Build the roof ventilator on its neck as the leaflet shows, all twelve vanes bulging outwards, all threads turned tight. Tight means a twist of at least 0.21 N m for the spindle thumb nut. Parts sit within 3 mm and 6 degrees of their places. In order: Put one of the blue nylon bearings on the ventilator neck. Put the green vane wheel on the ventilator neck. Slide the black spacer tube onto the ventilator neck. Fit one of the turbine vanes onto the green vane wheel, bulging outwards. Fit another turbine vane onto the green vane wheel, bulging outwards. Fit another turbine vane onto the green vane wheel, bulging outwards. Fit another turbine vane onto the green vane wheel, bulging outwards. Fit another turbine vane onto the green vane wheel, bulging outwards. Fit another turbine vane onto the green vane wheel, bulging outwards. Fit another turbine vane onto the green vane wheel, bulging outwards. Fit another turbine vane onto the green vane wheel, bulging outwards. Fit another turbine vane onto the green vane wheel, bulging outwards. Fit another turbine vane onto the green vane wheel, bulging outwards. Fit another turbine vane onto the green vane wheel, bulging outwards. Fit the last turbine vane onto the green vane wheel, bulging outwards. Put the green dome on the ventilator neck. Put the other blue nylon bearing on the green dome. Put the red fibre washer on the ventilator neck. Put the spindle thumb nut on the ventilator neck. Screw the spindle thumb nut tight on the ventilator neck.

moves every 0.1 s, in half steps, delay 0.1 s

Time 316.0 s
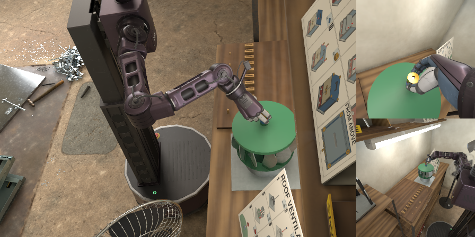C551 R524773459539590517541500409027t514519604i520559605m506559604r492534550l482534545e432740451

R500500504
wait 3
R503500503494458511500
R505500502486416520500
R506498500481388522500
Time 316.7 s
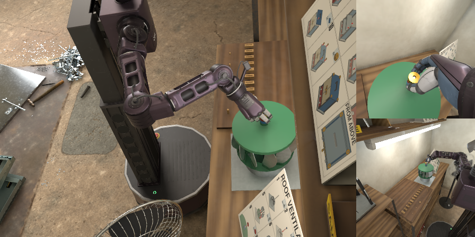C551 R524773459532593521555500417028t514519604i520559604m506560604r492534550l482534545e432740451

R507496502477384518500
R508494505473382513500i500499500
R507496508471382507500m499499500
R503498507468384501500t500499500i500500501r500500501l500500501
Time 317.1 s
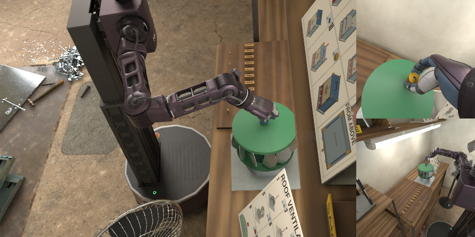C551 R524773459504598519597501477027t514519604i520558604m506559604r492534550l482534545e433740451

R501498508470384494500t498503500i500499501m500498501r500500506l500499505e542508508
R498498507470384490500t498506499i499500500m500499500e542506509
R498498507476396488500t499513497i499496499m500496499r499500502l500500502
R500500504492466497500t501520494i499493498m500493497r499500498l500500498
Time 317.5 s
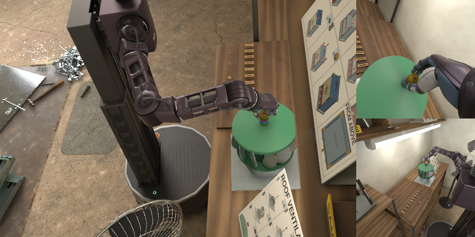C551 R524773459500600501587500550025t514520604i520558605m505557605r492534555l482533549e440741452

R503500501509546507500t500520494i499493498l501500498
R504500499521600511500t499521494i499494499m500493498r500500498l501501498
R501500497526616507500r500500498l501501498
R499500498529618502500t499519494r500500498
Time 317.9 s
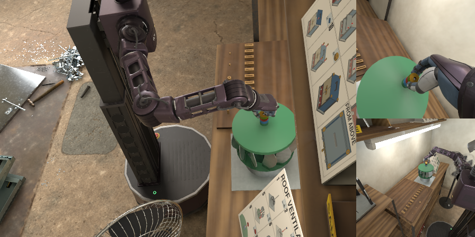C551 R524773459498600507597500524021t515522604i519555605m505556604r491534552l482534547e439741452

R499502496531618497500t499514496i500496499m500495499r500500498l500500498
R495502498529618491500t500509497i500498499m500497499r500500498
R494502500527618485500t500506499i500499500m500498500
R493502503523618481500t500502500i500499500m500499500r500500501
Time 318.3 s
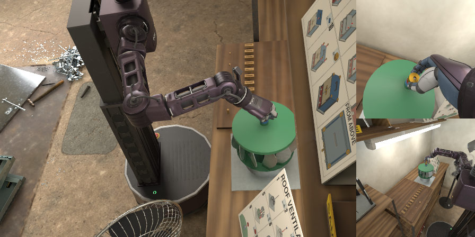C551 R524773459513596523586500449022t513523604i520556605m506558605r492534550l482534545e432739451

R493502503517602478500t500499500i499500500m500499500l500500501
R497500503505532492500t500497500i499502500m500502500
R503500501493452509500t500497500
R504496500484400519500t500497500
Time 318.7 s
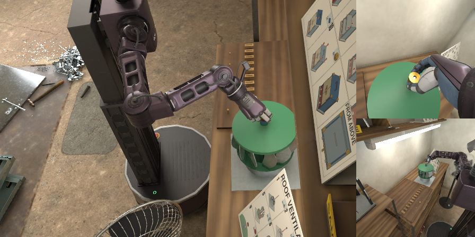C551 R524773459531593520556499417026t513521604i519558605m506560605r492534551l482534545e432739451

R507496502479384519500i500501500
R508494503473382513500m500499500
R507496508471382507500t500499500
R503498507468382501500r500500502l501499502
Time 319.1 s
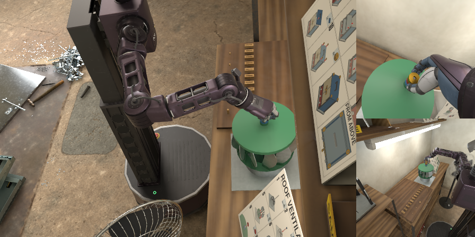C551 R524773459504598519597500476029t513518604i519559605m506560605r492534551l482534545e433739451

R501498508471382496500t499501500i501500500r500500505l501499505e543510507
R498498507470382490500t500506499i500497499m499498499r500500504l500499504e542506509
R498498507475396486500t500514497i500493498m499494498r500501500l500500501
R500500504492468495500t501520494i499491497m499491497r500500497l500500498
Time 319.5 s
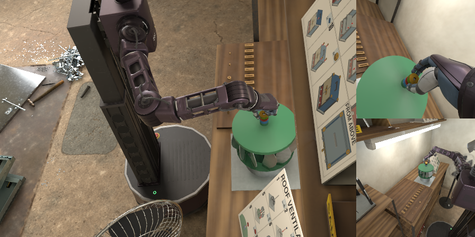C551 R524773459500600501586500551026t513520604i519557605m505558604r492534555l482533550e440741452

R503498501509548507500t501520494i499493498m500493498l501500498
R504498499521600511500i499494499m500493498r500500498l501501498
R503500497527616509500r500500498l501501498
R499500496530618501500r500500498
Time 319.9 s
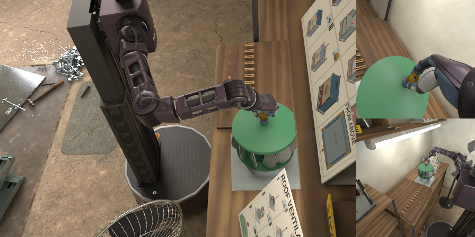C551 R524773459498600507597500524021t514522604i519554604m505556604r492534552l483534547e439741452

R497500497530618495500t500516495m500494498r500500498l500500498
R495500498528616489500t499513497i500496499m500496499r500500498l500500498
R494500500527618485500t499508498i500497499m500497499
R493502503524618480500t500503500i500499500m500498500r500500501l500500501
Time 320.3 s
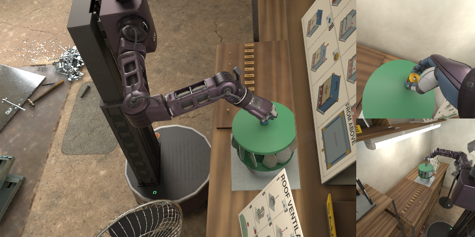C551 R524773459514596523587499450021t513522604i520555605m505557604r492534549l482534545e432739451

R491502504521610477500t501499500i499501500m500499500
R493500505512574482500t501497500i499502500m500501500
R497498503
hold
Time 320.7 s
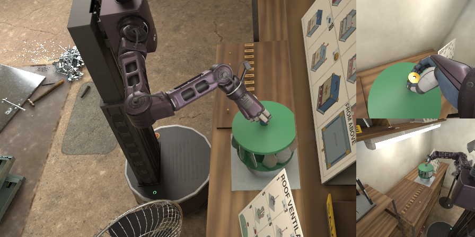C551 R524773459538591517542499409026t514520604i519558605m505559605r492534550l482534546e432740451

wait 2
Ri500499499
R499500503499494503500
R500500500494458511500
R501500497488418518500
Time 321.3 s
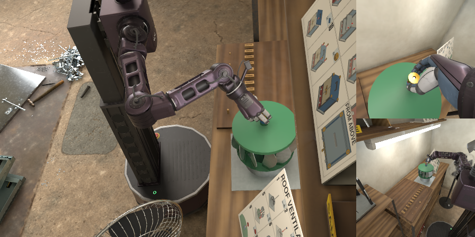C551 R524773459538591518542500409027t514519604i519558605m505559605r492534550l482534546e433740451

R504498499482392520500
R505496502477384518500m500499500
R507496506473382513500i500499500
R505496509471384507500
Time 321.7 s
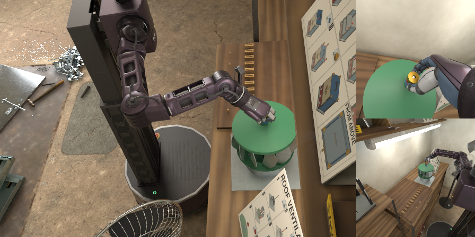C551 R524774458513596523587501450027t514519604i519558604m505559604r492534550l482534546e431739450

R504498509468382501500
R501498508469382497500t499502501i501499501m500498501r500500505l500499504e542510508
R498498507470382490500t499504499i500501500m500499500e542506509
R498498505476396488500t500513497i500497499m500495498r500500501l500500501
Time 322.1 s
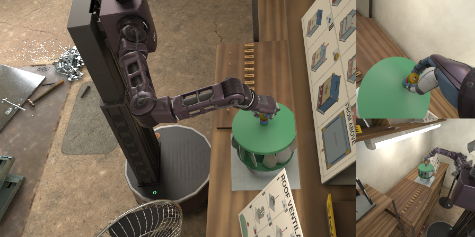C551 R524773459498600507597500524026t514519604i520557605m505558605r492534552l482533547e438741452

R499500503492468497500t501519494i499493498m500492497r500500498l501500498
R500498500511548506500t500519494
R502498499523602510500t499519494i499493498m500492497r500500498l501500498
R501498497526616507500m500491497r500500498l500500498
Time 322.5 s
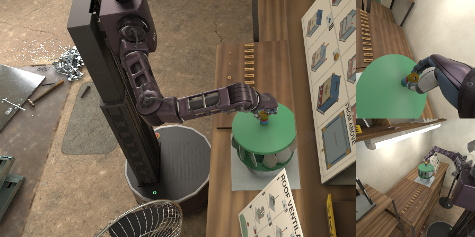C551 R524773459499600501587500550021t515523604i520556604m505557604r492534553l482533547e441741452

R499500496529618502500r500500498
R497500497528616496500t500517495i499494499r500500498l500500498
R495500498528616489500t500515496i499495499m499492498r500500498
R493500498527616485500t500511497i499496499m499495499
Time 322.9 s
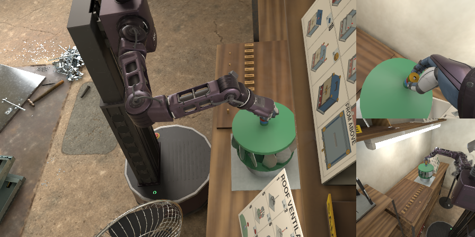C551 R524773459505598519597500476021t514523604i520556604m506557604r492534550l482533545e433739451

R490502502524618480500t500504499i500499499m500498499r500500501l500500501
R490500502519604478500t500499500i500501500m501501500
R496500501507534491500t500497500i500502500m501502500
R503498501494452511500m500501500
